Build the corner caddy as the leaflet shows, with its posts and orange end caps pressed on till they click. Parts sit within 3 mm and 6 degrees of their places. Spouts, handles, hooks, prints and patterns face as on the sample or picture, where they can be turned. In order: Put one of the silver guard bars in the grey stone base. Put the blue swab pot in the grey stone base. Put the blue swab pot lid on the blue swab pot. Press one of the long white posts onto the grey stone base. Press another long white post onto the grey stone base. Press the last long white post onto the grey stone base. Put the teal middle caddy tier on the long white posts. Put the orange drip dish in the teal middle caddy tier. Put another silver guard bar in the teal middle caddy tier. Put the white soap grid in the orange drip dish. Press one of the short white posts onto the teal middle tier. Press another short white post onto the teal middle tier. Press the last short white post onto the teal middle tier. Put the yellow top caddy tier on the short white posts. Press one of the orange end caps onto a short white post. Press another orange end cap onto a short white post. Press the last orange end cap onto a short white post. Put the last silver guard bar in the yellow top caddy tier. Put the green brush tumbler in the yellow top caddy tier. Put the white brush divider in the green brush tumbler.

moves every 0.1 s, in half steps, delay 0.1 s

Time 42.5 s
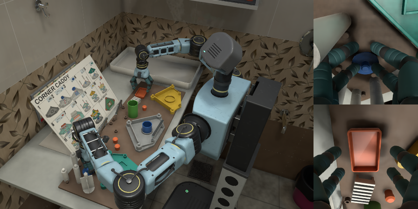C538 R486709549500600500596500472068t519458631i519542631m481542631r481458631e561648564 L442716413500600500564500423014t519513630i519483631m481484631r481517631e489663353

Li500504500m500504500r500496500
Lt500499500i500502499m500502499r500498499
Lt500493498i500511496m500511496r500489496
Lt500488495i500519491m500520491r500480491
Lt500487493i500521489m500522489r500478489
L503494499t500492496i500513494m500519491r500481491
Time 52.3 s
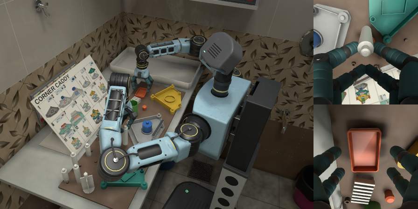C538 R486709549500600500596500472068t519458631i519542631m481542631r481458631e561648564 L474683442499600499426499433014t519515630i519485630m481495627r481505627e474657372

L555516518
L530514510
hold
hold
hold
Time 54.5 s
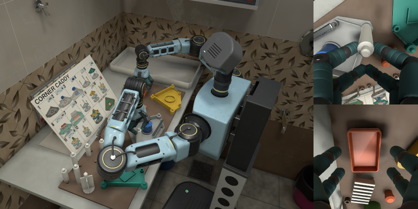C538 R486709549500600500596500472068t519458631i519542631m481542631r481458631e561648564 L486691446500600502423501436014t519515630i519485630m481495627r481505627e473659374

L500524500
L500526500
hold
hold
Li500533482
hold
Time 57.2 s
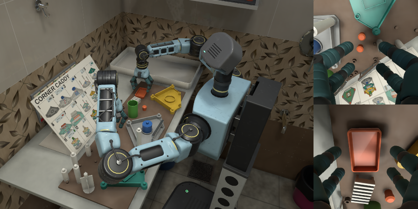C538 R486709549500600500596500472068t519458631i519542631m481542631r481458631e561648564 L460677435502600502411502455034t519526631i519475631m481475631r481525631e477655367

L370528435499532504500
L377534438498530506500
L396542446498526506500
L419546457496522505500
L450544473497514503500
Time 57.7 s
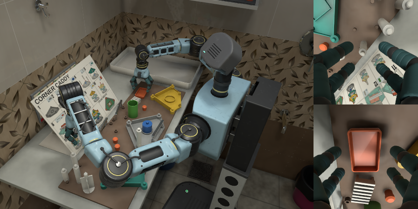C538 R485709549500600500596500472068t519458631i519542631m481542631r481458631e561648564 L432684421502600501403502477034t519526631i519475631m481475631r481525631e477658366

L473538487
L491524495
hold
hold
L502500501
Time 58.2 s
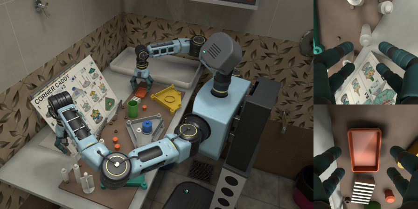C538 R485709549500600500596500472068t519458631i519542631m481542631r481458631e561648564 L425691417501600500401501483034t519526631i519475631m481475631r481525631e477659367

hold
L502502501
L502514501
L504526501t500494500i500505500m500506500r500495500
L504534501t500496500i500503500m500503500r500498500
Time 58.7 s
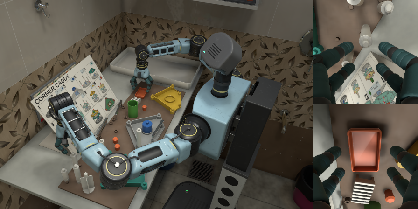C538 R486709549500600500596500472068t519458631i519542631m481542631r481458631e561648564 L424693418500600500401500483034t519526631i519475631m481475631r481525631e477660366

L504534499t500490497i500515496m500515496r500486496
L502526501t500495500i500504500m500505500r500496500
L502518501i500503501r500497501
Lt500503501i500496502m500501502r500499502
Lm500502501r500498501
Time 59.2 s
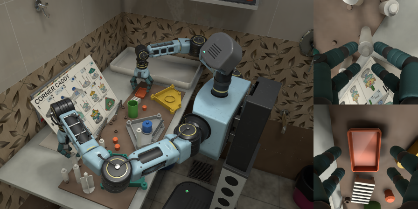C538 R486709549500600500596500472068t519458631i519542631m481542631r481458631e561648564 L424699418500600500401500483020t519518631i519482631m481484631r481517630e478661365

Lt500494499i500508498m500507498r500493498
Lt500484494i500522491m500520490r500481491
Lt500497500i500504500m500500501r500499500
Lt500496499i500508498m500505499r500495499
Lt500489496i500520492m500512495r500488495
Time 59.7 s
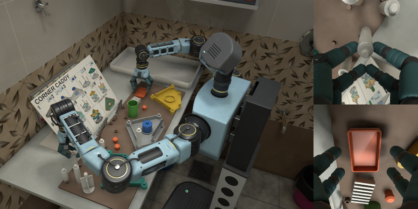C538 R485709549500600500596500472068t519458631i519542631m481542631r481458631e561648564 L424699418500600500401500483018t519516631i519483631m481493628r481508628e478662365

Lt500483492i500528485m500522487r500479488
L504496501t500485493i500523488m500516490r500484491
Lt500486495i500521491m500514493r500487494
Lt500488496i500519492m500512494r500489495
Lm500511495
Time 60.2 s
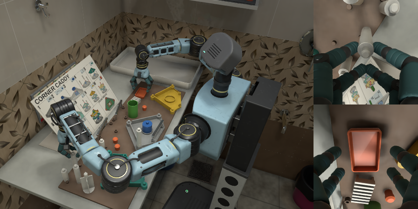C538 R485709549500600500596500472068t519458631i519542631m481542631r481458631e561648564 L425699418500600500401500483015t519516630i519484631m481495628r481506628e478661365

Lt500489496i500518492r500490495
Li500517493m500509495r500491496
L502494501t500490497i500516494m500508496r500492497
L504488501t500491497i500515494r500493497
L506472506499504502500t500485494i500524489m500516491r500484492
L514454515499506502500t500477489i500534480m500525483r500475483
L528434532500512500500m500526482r500474482
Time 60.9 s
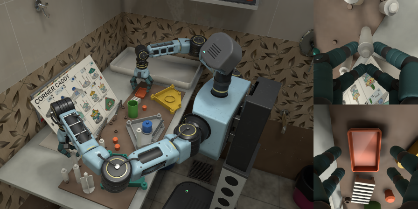C538 R485709549500600500596500472068t519458631i519542631m481542631r481458631e561648564 L425697418500600500401500484016t519516630i519484631m481495628r481506628e478661366

L541416549500518500500t500477489i500534480e485474527
L556412568500526500500i500535479m500526482r500475483e480468538
L568420583500532500500e480456542
L578438596501536498500e481452546
L586460605501540498500e485448548
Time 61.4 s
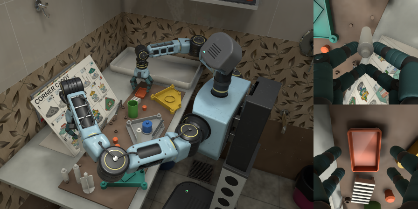C538 R485709549500600500596500472068t519458631i519542631m481542631r481458631e561648564 L434681429499600500400499499015t519515630i519484631m481495628r481505628e474655371

L592480611501542498500e482460557
L596496615501544498500e482468563
L595508617501544498500e482472570
L594516618501544498500e483474581
L595520617501544498500e484482589
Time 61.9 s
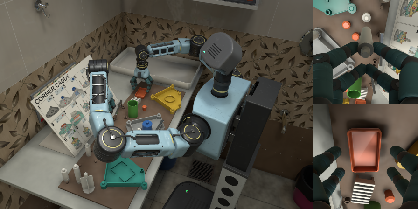C538 R486709549500600500596500472068t519458631i519542631m481542631r481458631e561648564 L453676454500600499405500530015t519515630i519484631m481495628r481505628e471646384

L596524615503544499500e486492596
L588526606503540499500e491498594
L574530591503536499500e495502587
L556530568503526499500e498506565
L537528543503518499500
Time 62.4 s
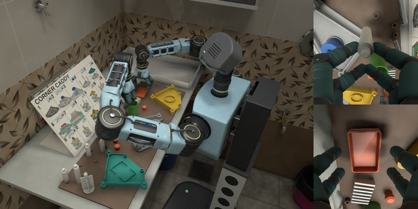C538 R486709550500600500596500472068t519458631i519542631m481542631r481458631e561648564 L472681478500600499419500559015t519515630i519484631m481495628r481505628e468643404

L520522521
L510512507
hold
hold
hold
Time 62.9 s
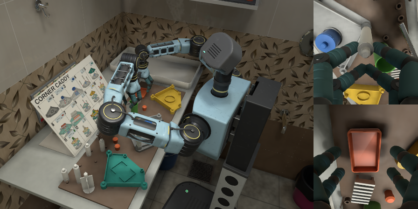C538 R486709550500600500596500472068t519458631i519542631m481542631r481458631e561648564 L477686484500600500424500565015t519515630i519484631m481495628r481505628e468645409

hold
hold
L501500498
L499500497
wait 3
L503502499
L503506499498500499500
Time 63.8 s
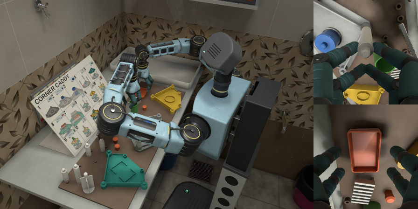C538 R486709550500600500596500472068t519458631i519542631m481542631r481458631e561648564 L477686483500600500424500565015t519515630i519484631m481495628r481505628e468645409

L501510498
L501512498499500497500
L501514498
L503514499
L503514499
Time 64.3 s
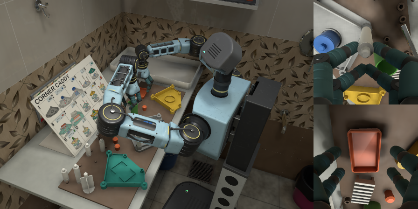C538 R486709550500600500596500472068t519458631i519542631m481542631r481458631e561648564 L477688483502600499424502565015t519515630i519484631m481495628r481505628e468646409

L503512499
L503508499
hold
hold
L501500498
hold
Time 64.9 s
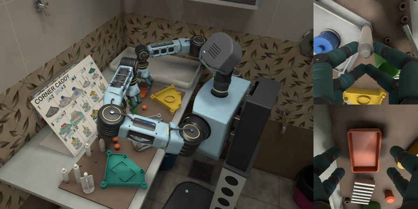C538 R486709550500600500596500472068t519458631i519542631m481542631r481458631e561648564 L477691483502600499424502565015t519515630i519484631m481495628r481505628e468647409

hold
L501506498
L503512497
L503516497
L503522499
L500524500
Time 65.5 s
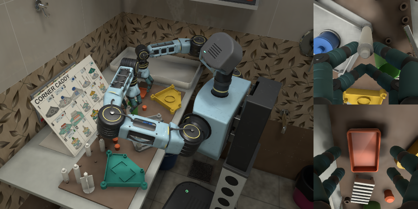C538 R486708549500600500596500472068t519458631i519542631m481542631r481458631e561648564 L477691483501600499424501565014t519515630i519484631m481495628r481505628e467648409

L500526500
hold
hold
hold
L501512498
L501502498t500483493i500527487m500520487r500480488
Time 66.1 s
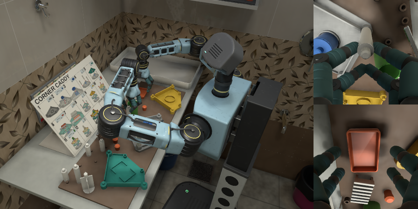C538 R486709549500600500596500472068t519458631i519542631m481542631r481458631e561648564 L477692483500600498424501565014t519515629i519485630m481495628r481505628e467648409

L501498498t500494498i500510497m500507497r500493497
L501498498t500501500i500499500m500499500r500501500
L503496499t500503500i500497500m500497500r500503500
L503494499t500505500i500496500m500495500r500505500
L503488499t500511501i500491500m500485502r500514502
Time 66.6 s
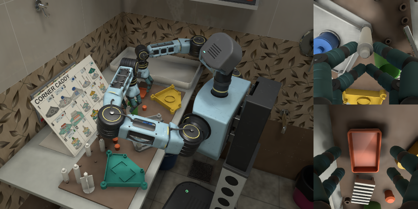C538 R486709550500600500596500472068t519458631i519542631m481542631r481458631e561648564 L477691483501600499424502565019t519517630i519482631m481493629r481507629e467648409

L501480496i500491500m500484502r500515502
L497468489500498500500t500504501i500496500m500486502r500513502e504482495
L490458478500492500500i500499500r500508501
L475458452500482500500t500499500
L461466426499474502500m500498500r500503500
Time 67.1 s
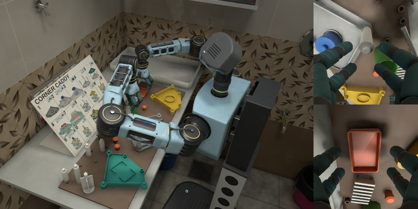C538 R486709550500600500596500472068t519458631i519542631m481542631r481458631e561648564 L476686482502600499423502563035t519526631i519474631m481477631r481522631e468645407

L444484398499464502500
L433498380499456502500m500499500r500501500e512512390
L428510370500452500500e521518383
L428514366500450500500
L428516366497450501500
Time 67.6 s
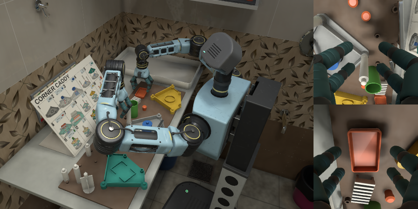C538 R486709549500600500596500472068t519458631i519542631m481542631r481458631e561648564 L463683461501600500408501540035t519525631i519474631m481475631r481525631e470647387

L426514365497450501500
L426514365497450501500
L426514365497450501500
L426516365497450501500
L427516367497450501500
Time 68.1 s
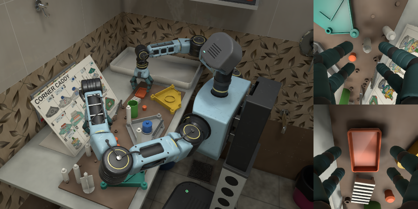C538 R486709549500600500596500472068t519458631i519542631m481542631r481458631e561648564 L446686431501600501400501503035t519526631i519474631m481475631r481525631e479653365

L434518378497456501500
L444518394497462501500
L458518421497470501500
L473516447497480503500
L486510472
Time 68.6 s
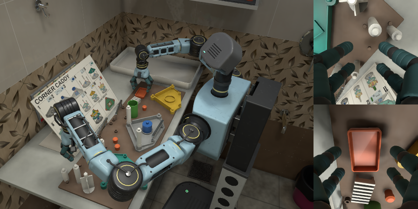C538 R485709549500600500596500472068t519458631i519542631m481542631r481458631e561648564 L432690406501600501404501471035t519526631i519475631m481475631r481525631e486657356

L495504488499496502500
L501500498
hold
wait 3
L503498503
L505498504
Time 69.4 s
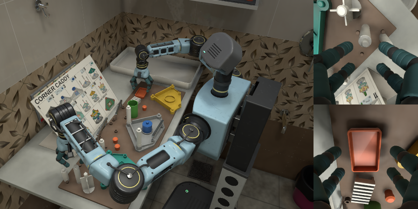C538 R485709549500600500596500472068t519458631i519542631m481542631r481458631e561648564 L430692402500600500406500467035t519526631i519475631m481475631r481525631e487658355

hold
hold
hold
L502512501
L502524501t500495500i500505500m500505500r500495500
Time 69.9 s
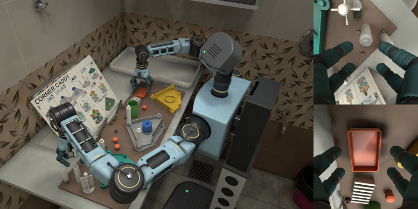C538 R485709549500600500596500472068t519458631i519542631m481542631r481458631e561648564 L430692403500600500406500467035t519526631i519475631m481475631r481525631e487658355

L504534501t500497500i500503500m500503500r500498500
L504532499t500491498i500515496m500515496r500486496
L504526499t500496500i500504500m500505500r500496500
L502516501t500496501i500503501r500497501
L502508501t500503501i500496502m500501502r500499502
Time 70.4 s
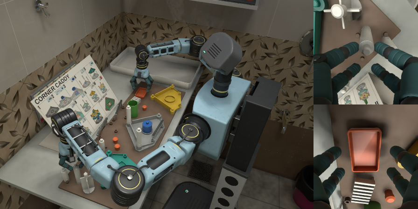C538 R485709549500600500596500472068t519458631i519542631m481542631r481458631e561648564 L430698403500600500406500467020t519519630i519483630m481484630r481517629e487659354

L502504501m500502501r500498501
Lt500497499i500504499m500503499r500497499
Lt500486495i500519493m500516493r500484493
Lt500496500i500505500m500501500r500498500
Lt500499500i500504499m500502500r500498500
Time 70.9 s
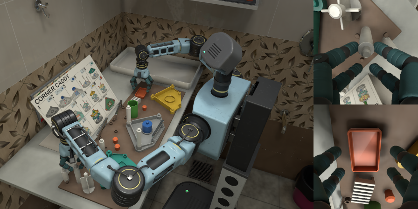C538 R485709549500600500596500472068t519458631i519542631m481542631r481458631e561648564 L430699403500600500406500467016t519517630i519484630m481491628r481510628e488659354

Lt500491497i500517493m500510496r500490496
Lt500482491i500528485m500523487r500477487
hold
Lt500483493i500525488m500517491r500483491
Lt500484494m500516491r500484491
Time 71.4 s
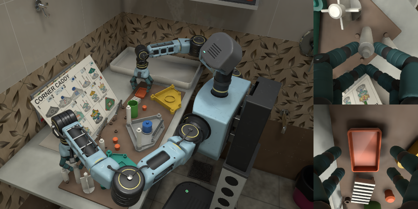C538 R485709549500600500596500472068t519458631i519542631m481542631r481458631e561648564 L430699403500600500406500467015t519516629i519485630m481495627r481506627e488659354

hold
Lt500485495i500524489r500485492
L504496501i500523489m500514492r500486492
L504490501t500486495i500522490m500514493r500487493
L505482504500498500500t500484493i500526487m500517490r500483491
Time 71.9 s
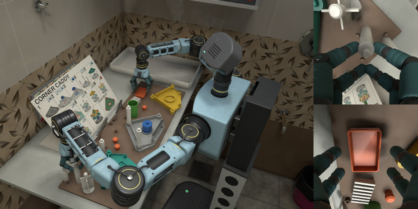C538 R485709549500600500596500472068t519458631i519542631m481542631r481458631e561648564 L430699403500600500406500467015t519516630i519485630m481495628r481506627e488659354

L514470515500490500500t500479490i500533481m500523485r500477485
L528462530500482500500t500478489i500533480m500524484r500476484
L549456556500470500500i500534480m500525483r500476484e489486513
L568454576500458500500e484482518
L583458596500448500500e477480526
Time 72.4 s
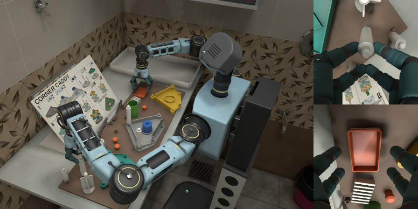C538 R485709549500600500596500472068t519458631i519542631m481542631r481458631e561648564 L436692409500600500411500455014t519515630i519485630m481496628r481506627e487658355

L594462608500440500500e469478536
L600466614501438498500e464472545
L601466616501436498500
L601466616501436498500
L601466616501434498500
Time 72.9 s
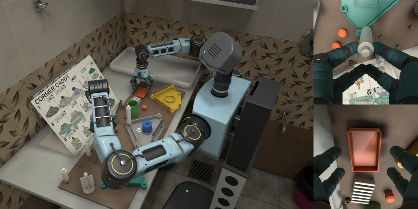C538 R485709549500600500596500472068t519458631i519542631m481542631r481458631e561648564 L456684433499600499440499420014t519515630i519485630m481496628r481506627e480652363

L602468615503434499500e461454588
L602468615503436499500e467448597
L602468615503436499500e474446607
L601470616503436499500e482446616
L601482616503436499500e491448619
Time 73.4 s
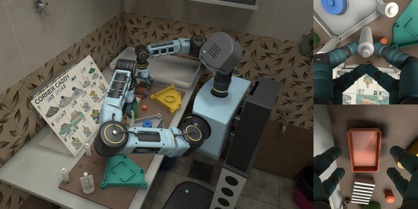C538 R486709549500600500596500472068t519458631i519542631m481542631r481458631e561648564 L478677458499600499485499401014t519515630i519485630m481496628r481506627e472642383

L599494616503436499500e503450623
L599512611503436499500e512460621
L596526608503438499500e519470619
L585540594503446499500e519482605
L570544577504456499500
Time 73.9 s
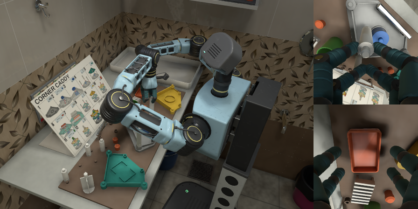C538 R486709550500600500596500472068t519458631i519542631m481542631r481458631e561648564 L499678483499600498533499406014t519515630i519485630m481496628r481506627e473631410

L548542553504470499500
L528532530504482499500
L515520513
hold
hold
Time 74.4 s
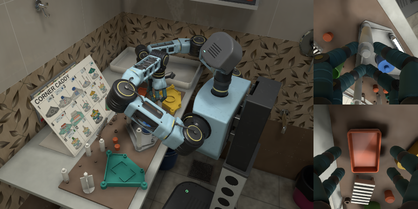C538 R486709550500600500596500472068t519458631i519542631m481542631r481458631e561648564 L507686492499600500549500413014t519515630i519485630m481496628r481506627e476631423

hold
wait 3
L499500496
hold
hold
hold
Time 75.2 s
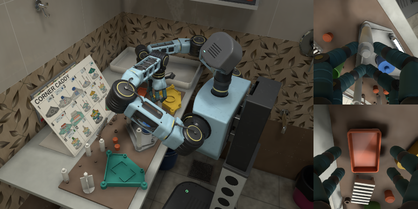C538 R486709550500600500596500472068t519458631i519542631m481542631r481458631e561648564 L507686492500600500549500413014t519515630i519485630m481496628r481506627e476631423

L501498498
Lt500479490i500535479
hold
L501502498
L501508498502498501500
L501514496
L499518496502500501500
L501518496
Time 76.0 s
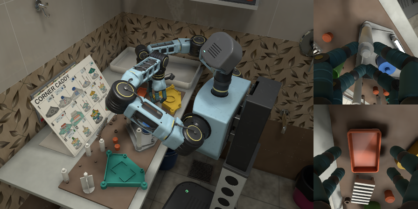C538 R486709550500600500596500472068t519458631i519542631m481542631r481458631e561648564 L507688492499600501550501413014t519516630i519485630m481496628r481506627e476631422

L501518498
hold
hold
hold
hold
L501506496
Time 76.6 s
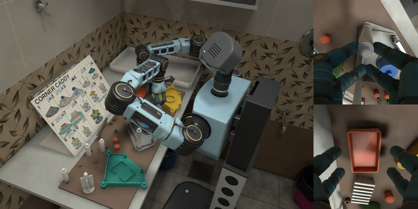C538 R486709550500600500596500472068t519458631i519542631m481542631r481458631e561648564 L507690492499600501549501413014t519516630i519485630m481496628r481506627e475633422

L501514498
L501518498
L501520498
L501524498
L501526498t500478490i500534480
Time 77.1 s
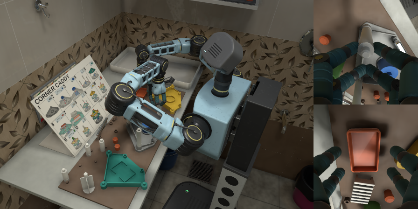C538 R486708549500600500596500472068t519458631i519542631m481542631r481458631e561648564 L507692492500600502550502413014t519515629i519485630m481496628r481506627e474633422

L501526498499500502500
hold
hold
hold
L501512498
L501500498t500484493i500526487m500519488r500481489
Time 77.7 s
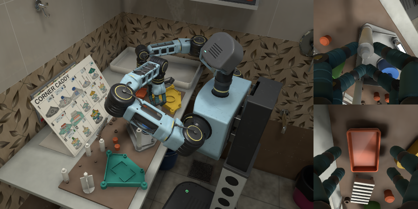C538 R486709549500600500596500472068t519458631i519542631m481542631r481458631e561648564 L507692492500600503550503413014t519515629i519485630m481496628r481506627e474634422

L501498498t500494498i500510497m500507497r500493497
L501498498t500501500i500499500m500499500r500501500e505492504
L501496498t500503500i500497500m500497500r500503500e506490502
L501494498t500504500i500495500m500495500r500505500
L501490498t500509501i500491500m500485502r500513502
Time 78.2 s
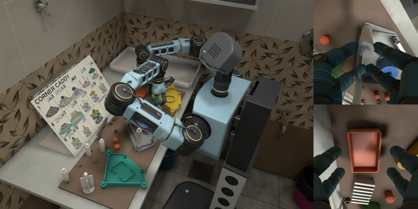C538 R486709550500600500596500472068t519458631i519542631m481542631r481458631e561648564 L507691492500600502550502413019t519518630i519483630m481493628r481508628e475633422

L501482496t500510501m500484502r500514502
L497468489500496500500t500504501i500495500m500486502r500513502
L490454478500492500500i500498501
L475450454500484500500m500495501r500505501
L459456430500474500500t500496501i500504501m500503501r500497501
